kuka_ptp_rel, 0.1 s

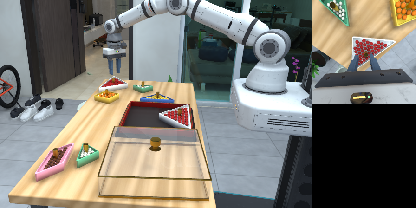R joints 21 65 50 0 65 15, 742 -259 83, 0 0 -100, 59 81 0, 33. Torso joints 507. Camera 313 1089 460, 14 -92 -36, -99 -17 3

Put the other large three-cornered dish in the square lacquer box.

PTP_REL {A1 0.00, A2 0.16, A3 -0.15, A4 -0.01, A5 -0.02, A6 0.00}
